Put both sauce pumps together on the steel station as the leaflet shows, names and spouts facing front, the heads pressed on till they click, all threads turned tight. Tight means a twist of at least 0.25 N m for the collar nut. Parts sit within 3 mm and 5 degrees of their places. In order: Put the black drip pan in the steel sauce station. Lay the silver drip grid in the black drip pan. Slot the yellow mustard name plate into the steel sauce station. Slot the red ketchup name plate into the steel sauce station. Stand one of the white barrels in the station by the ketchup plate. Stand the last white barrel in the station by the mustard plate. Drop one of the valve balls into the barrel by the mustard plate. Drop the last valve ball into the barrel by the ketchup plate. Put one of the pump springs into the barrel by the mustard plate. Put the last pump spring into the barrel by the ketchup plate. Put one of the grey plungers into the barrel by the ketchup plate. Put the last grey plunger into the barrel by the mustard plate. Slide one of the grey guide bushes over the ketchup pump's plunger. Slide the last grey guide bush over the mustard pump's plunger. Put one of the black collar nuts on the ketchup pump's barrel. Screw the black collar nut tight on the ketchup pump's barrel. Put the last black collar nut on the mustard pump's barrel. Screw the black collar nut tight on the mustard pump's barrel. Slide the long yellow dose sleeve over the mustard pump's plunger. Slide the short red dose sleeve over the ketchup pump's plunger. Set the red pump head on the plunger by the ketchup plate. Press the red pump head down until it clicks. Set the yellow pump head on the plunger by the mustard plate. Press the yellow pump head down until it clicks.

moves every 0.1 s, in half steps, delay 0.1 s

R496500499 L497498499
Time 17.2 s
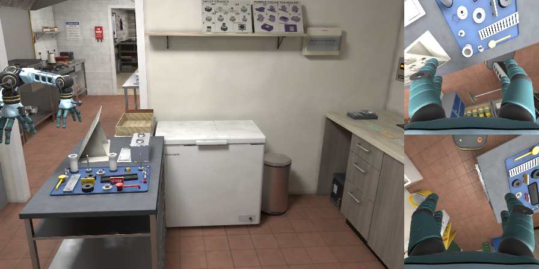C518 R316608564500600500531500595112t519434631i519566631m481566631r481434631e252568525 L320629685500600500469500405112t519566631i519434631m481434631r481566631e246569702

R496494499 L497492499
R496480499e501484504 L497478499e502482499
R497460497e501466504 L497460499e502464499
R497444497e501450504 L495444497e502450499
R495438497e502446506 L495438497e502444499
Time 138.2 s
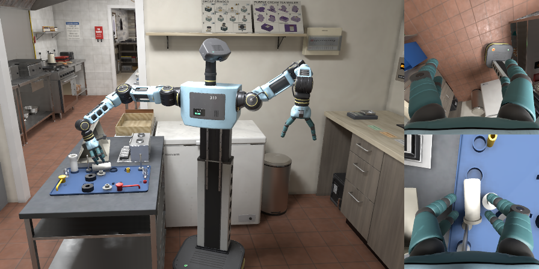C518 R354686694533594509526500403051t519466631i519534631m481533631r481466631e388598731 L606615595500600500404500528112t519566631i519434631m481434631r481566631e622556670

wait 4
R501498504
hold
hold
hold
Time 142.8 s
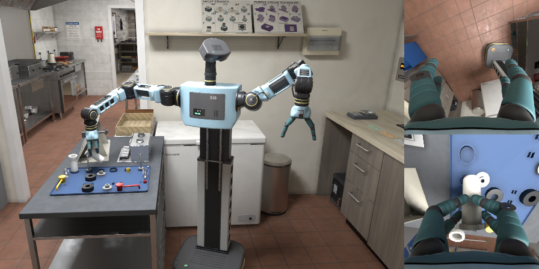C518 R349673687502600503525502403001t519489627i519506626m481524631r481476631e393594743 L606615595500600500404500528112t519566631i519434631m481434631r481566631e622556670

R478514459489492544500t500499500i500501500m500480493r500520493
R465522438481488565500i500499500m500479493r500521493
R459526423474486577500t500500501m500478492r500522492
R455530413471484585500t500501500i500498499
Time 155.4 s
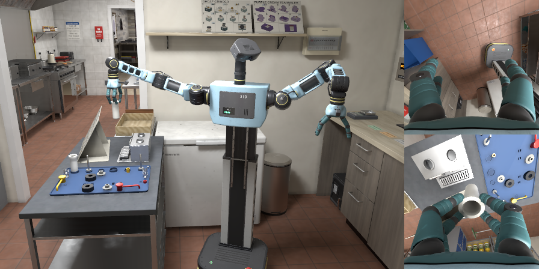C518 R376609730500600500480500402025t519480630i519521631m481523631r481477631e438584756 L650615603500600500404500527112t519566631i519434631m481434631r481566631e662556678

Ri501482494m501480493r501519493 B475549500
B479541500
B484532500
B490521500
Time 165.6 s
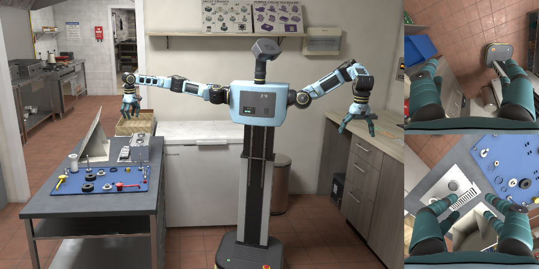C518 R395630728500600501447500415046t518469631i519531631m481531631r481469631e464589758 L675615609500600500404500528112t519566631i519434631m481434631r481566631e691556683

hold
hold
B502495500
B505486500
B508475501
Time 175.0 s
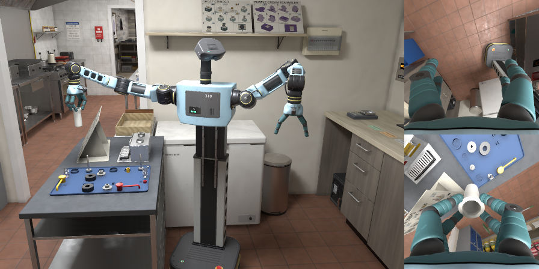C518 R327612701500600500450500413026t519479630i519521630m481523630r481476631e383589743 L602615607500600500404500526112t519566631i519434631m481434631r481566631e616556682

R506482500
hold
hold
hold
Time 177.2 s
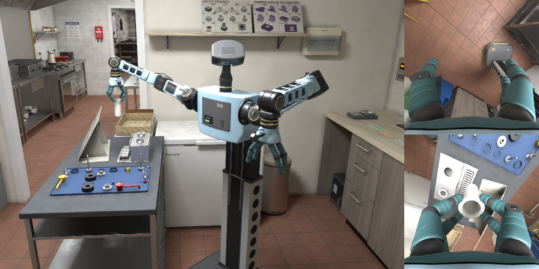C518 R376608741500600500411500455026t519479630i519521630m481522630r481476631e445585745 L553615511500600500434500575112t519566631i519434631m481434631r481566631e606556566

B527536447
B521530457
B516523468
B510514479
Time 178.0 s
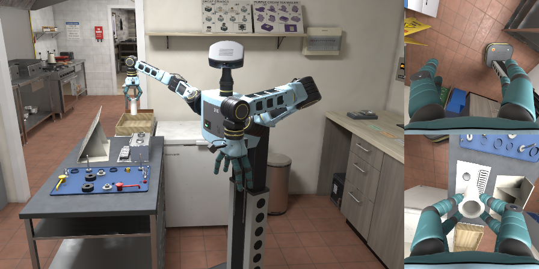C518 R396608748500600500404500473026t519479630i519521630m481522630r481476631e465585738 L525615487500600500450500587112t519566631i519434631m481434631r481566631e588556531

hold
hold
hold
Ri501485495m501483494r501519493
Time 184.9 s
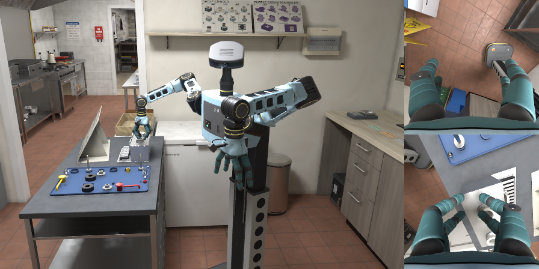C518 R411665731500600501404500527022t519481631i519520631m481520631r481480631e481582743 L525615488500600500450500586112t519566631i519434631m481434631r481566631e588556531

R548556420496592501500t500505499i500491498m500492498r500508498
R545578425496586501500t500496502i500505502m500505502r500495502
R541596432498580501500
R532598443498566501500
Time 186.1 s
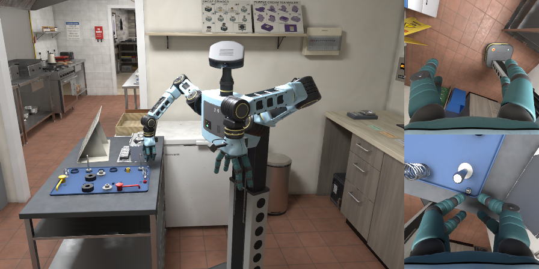C518 R423690709500600500457500590020t519482631i519518631m481518631r481482631e472585741 L525615488500600500450500586112t519566631i519434631m481434631r481566631e588556531

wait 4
R501500502
hold
hold
hold
R504504499500510500500
R506510494500520500500
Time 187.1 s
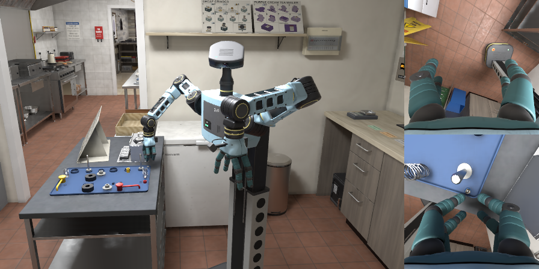C518 R423690710500600500457500590020t519482631i519518631m481518631r481482631e472585741 L525615488500600500450500586112t519566631i519434631m481434631r481566631e588556531

R510518491500532500500
R512524486500540500500
R512530486500540500500
R511534488500536500500
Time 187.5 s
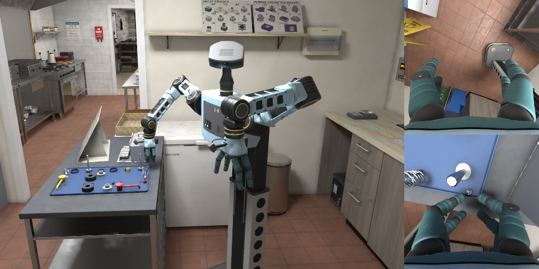C518 R424692708500600500471500596020t519482631i519518631m481518631r481482631e471586741 L525615488500600500450500586112t519566631i519434631m481434631r481566631e588556531

R508534493500524500500
R505534496
R504530499
R503524501
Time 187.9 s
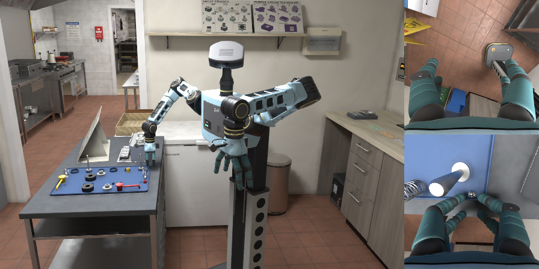C518 R425698707500600500487500599020t519482631i519518631m481518631r481482631e468589740 L525615488500600500450500586112t519566631i519434631m481434631r481566631e588556531

R503516501
hold
hold
hold
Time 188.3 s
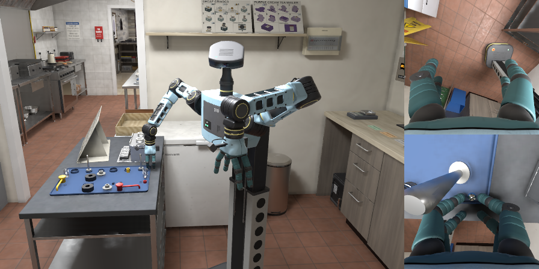C518 R425701706500600500487500599020t519482631i519518631m481518631r481482631e466591739 L525615488500600500450500586112t519566631i519434631m481434631r481566631e588556531

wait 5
R501504502
R501510502
hold
hold
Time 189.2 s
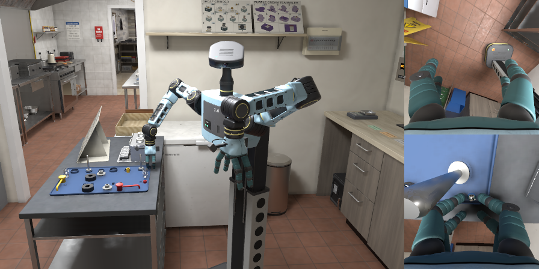C518 R425702707500600500487500599020t519482631i519518631m481518631r481482631e466591739 L525615488500600500450500586112t519566631i519434631m481434631r481566631e588556531

hold
Rt500505500i500495500m500496500r500504500
hold
Rt500505500m500496500r500504500
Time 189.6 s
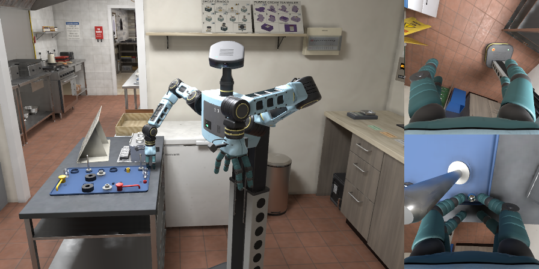C518 R425702706500600500487500599017t519483631i519516631m481517631r481483631e466591739 L525615488500600500450500586112t519566631i519434631m481434631r481566631e588556531

Rm500496500r500504500
Rt500500499i500500499m500496500r500504500
Rm500496500r500504500
Rm500496500r500504500
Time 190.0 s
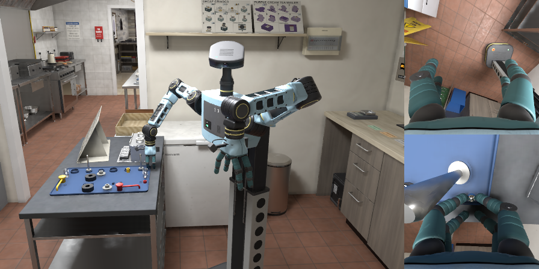C518 R425702706500600500487500599014t519485631i519515631m481512631r481488631e466591739 L525615488500600500450500586112t519566631i519434631m481434631r481566631e588556531

Rt500499500i500501500m500496500r500504500
Rm500496500r500504500
R502502499t500499501m500496500r500504500
Rm500499500r500501500
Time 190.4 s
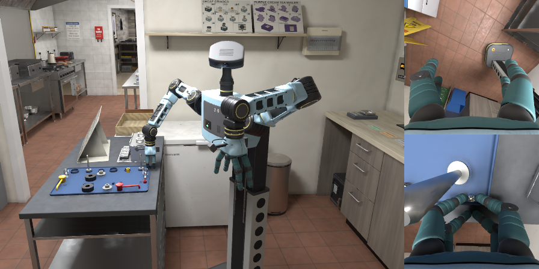C518 R425702707500600500487500599015t519484630i519515630m481508631r481492631e466591739 L525615488500600500450500586112t519566631i519434631m481434631r481566631e588556531

Rt500501500i500498500m500498499r500502499
hold
Rt500501500i500497500m500497499r500503499
hold
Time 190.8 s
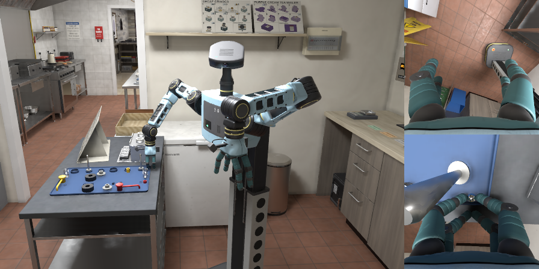C518 R425702706500600500487500599014t519485631i519515631m481507631r481493631e466591739 L525615488500600500450500586112t519566631i519434631m481434631r481566631e588556531

hold
R499468504500496500500i500497499
R495432512500490500500e543472516
R484398530500474500500t500502499r500503499e558456517
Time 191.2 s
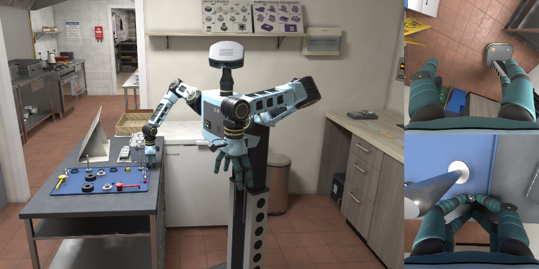C518 R425700707500600500486500599014t519485631i519515631m481507631r481493631e466591739 L525615488500600500450500586112t519566631i519434631m481434631r481566631e588556531

R478384549500456500500e566454517
R469382569499438498500
R463386581499424498500
R456398592500414500500
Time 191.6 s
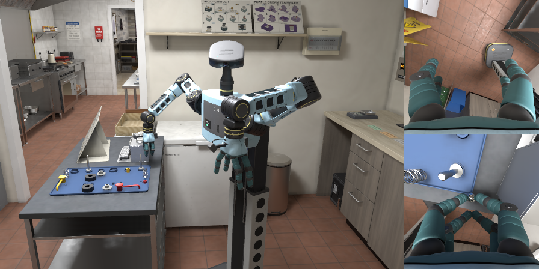C518 R421682715499600500463499593013t519485630i519515631m481507631r481493631e476584742 L525615488500600500450500586112t519566631i519434631m481434631r481566631e588556531

R452412599500408500500
R449428604500404500500
R448442607500402500500
R448454607500402500500
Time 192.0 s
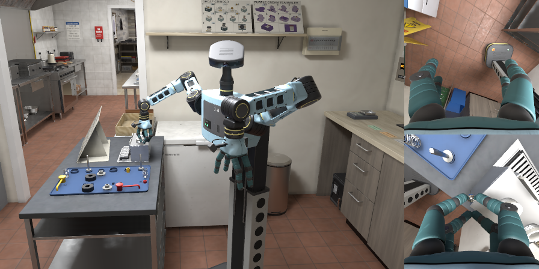C518 R413668731500600500422500563013t519485630i519515631m481507631r481493631e482581743 L525615488500600500450500586112t519566631i519434631m481434631r481566631e588556531

R451466604502406499500
R459492589503420501500
R469518567503438501500
R483524539503462501500
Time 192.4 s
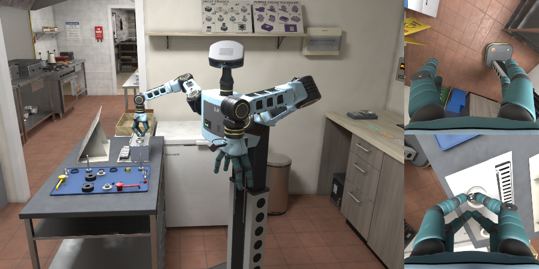C518 R406664747500600499402500517013t519485630i519515631m481507631r481493631e478584743 L525615488500600500450500586112t519566631i519434631m481434631r481566631e588556531

R492516520
hold
hold
hold
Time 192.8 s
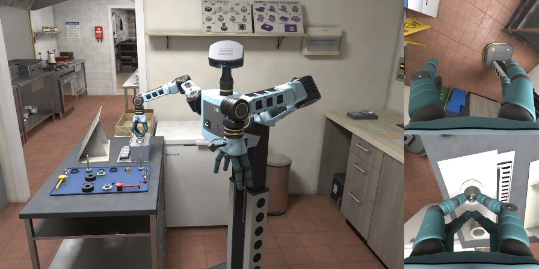C518 R404667750500600500400500505013t519485630i519515631m481507631r481493631e475586742 L525615488500600500450500586112t519566631i519434631m481434631r481566631e588556531

hold
hold
R501506502
R501512502
R501512502
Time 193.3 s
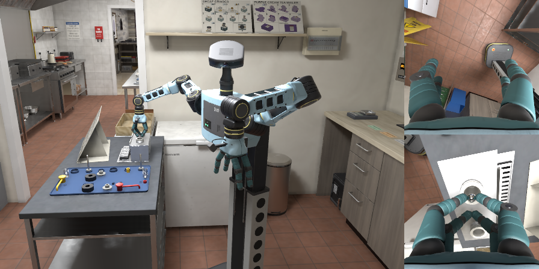C518 R404667750500600500400500505013t519485630i519515631m481507631r481493631e475586742 L525615488500600500450500586112t519566631i519434631m481434631r481566631e588556531

hold
hold
hold
hold
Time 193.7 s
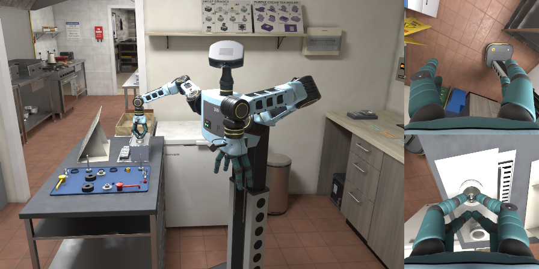C518 R403669750500600500400500505013t519485630i519515631m481507631r481493631e475586742 L525615488500600500450500586112t519566631i519434631m481434631r481566631e588556531

Rt500501500i500499500m500499500r500501500
Rt500501500i500501500m500501500r500501500
Rt500498500i500502500m500502500r500498500
Rt500495500i500504500m500504500r500496500
Rt500492500i500506500m500512500r500487500
Rt500496500i500503500
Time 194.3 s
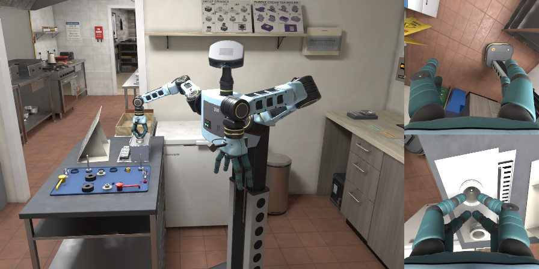C518 R403669750500600500400500505019t519482631i519517631m481510631r481491631e475586742 L525615488500600500450500586112t519566631i519434631m481434631r481566631e588556531

Rt500499500
hold
hold
hold
R505474484500486500500t500501500i500497499m500496499r500504499
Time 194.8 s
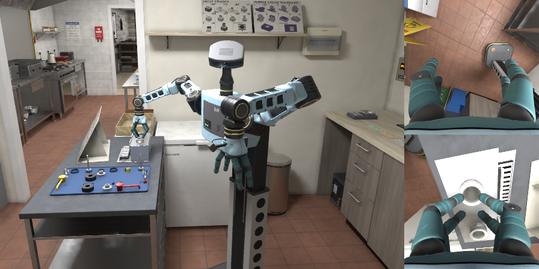C518 R403669750500600500400500506024t519480631i519520631m481520631r481480631e475586742 L525615488500600500450500586112t519566631i519434631m481434631r481566631e588556531

R509456463500470500500e523494505
R515460430500444500500i500498500m500497499r500503499
R520484405500426500500t500501500i500498500m500497499r500503499
R523506388499412498500i500499500
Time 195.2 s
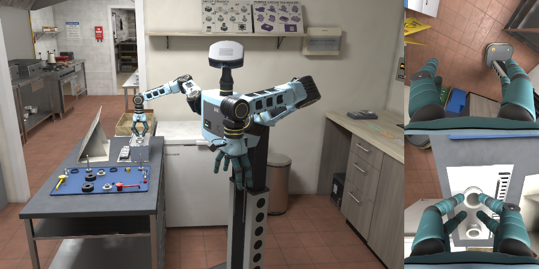C518 R405664744500600500401500486021t519481631i519518630m481517630r481483630e477585743 L525615488500600500450500586112t519566631i519434631m481434631r481566631e588556531

R524518383499406498500t500501500i500499500
R523522381497404499500i500501501m500503501r500497501
R525522381497404499500m500503501r500497501
R525522381497404499500
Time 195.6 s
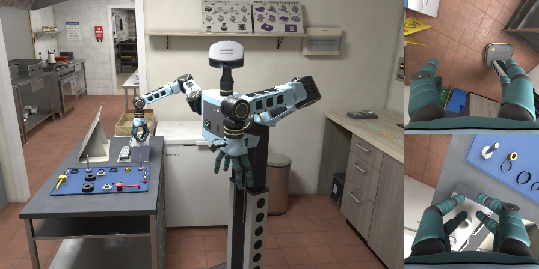C518 R408666725500600501421500439020t519482631i519517631m481516630r481484630e478585743 L525615488500600500450500586112t519566631i519434631m481434631r481566631e588556531

R525522381497404499500
R525522381497404499500
R525524381500404500500
R525526381500404500500
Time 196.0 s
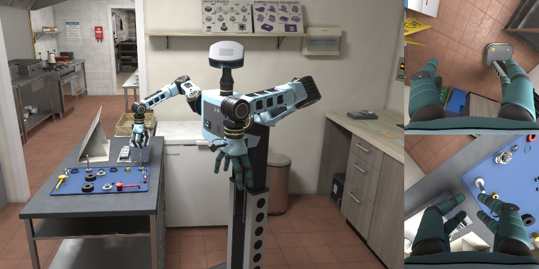C518 R412670706500600500464500407020t519482631i519518631m481518631r481482631e474586742 L525615488500600500450500586112t519566631i519434631m481434631r481566631e588556531

R525532381500404500500
R525536381498404501500
R525542383498404501500
R525548383497404499500
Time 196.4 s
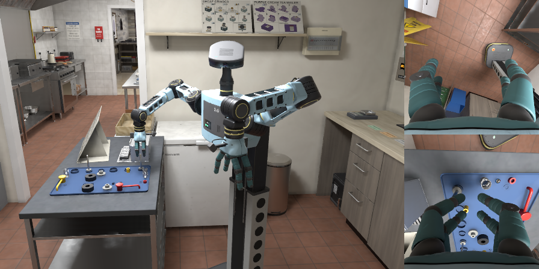C518 R415675686500600501518501402020t519482631i519518631m481518631r481482631e465591739 L525615488500600500450500586112t519566631i519434631m481434631r481566631e588556531

R523552388500408500500
R519560408500426500500
R515564434498448501500
R510550465498472501500
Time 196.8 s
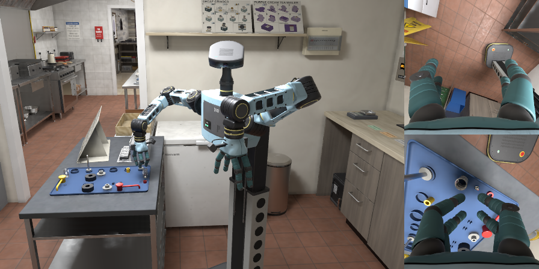C518 R418684669500600501562501421020t519482631i519518631m481518631r481482631e453601732 L525615488500600500450500586112t519566631i519434631m481434631r481566631e588556531

hold
hold
R503502501
hold
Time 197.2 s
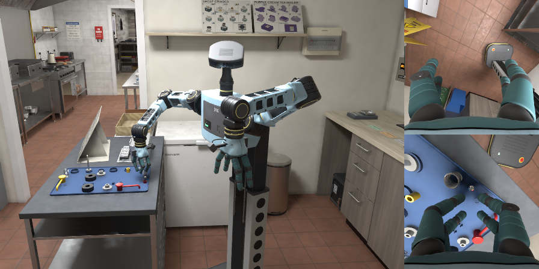C518 R419689666500600500568500427020t519482631i519518631m481518631r481482631e450605729 L525615488500600500450500586112t519566631i519434631m481434631r481566631e588556531

hold
hold
R503524503497494503500
R506548504494490506500
R506558504494490506500
